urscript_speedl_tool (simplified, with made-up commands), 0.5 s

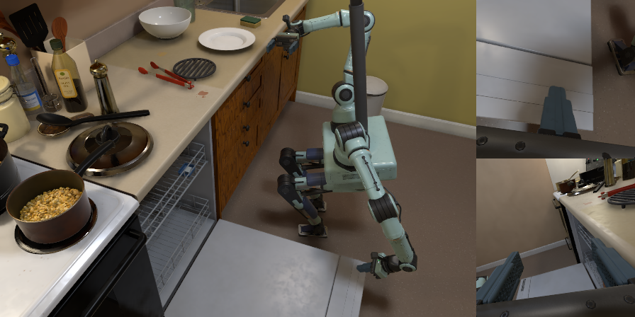R 181 680 1529, -44 7 -89, -89 12 45, 94. L 541 1423 917, -60 73 33, 40 -9 91, 0. Camera 1640, 0 65 76, 100 0 0

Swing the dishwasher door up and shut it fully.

right: speedl(in_tool([0.000, 0.000, 0.000, 0.00, 0.00, 0.00]), a=5)
right: rq_move(0)
left: speedl(in_tool([-0.161, 0.038, 0.029, 0.27, -0.23, 0.05]), a=5)
left: rq_move(255)
